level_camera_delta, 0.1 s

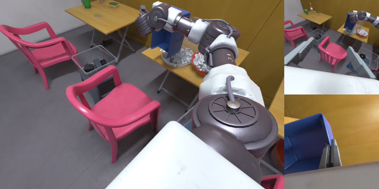R 133 273 771, 52 7 85, 5 -100 6, 2. L -335 163 166, 24 36 90, 94 15 -32, 104. Camera 1116, 0 78 62, 100 0 0

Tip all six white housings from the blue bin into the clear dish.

R493495492493499511498 L500500500500500500500
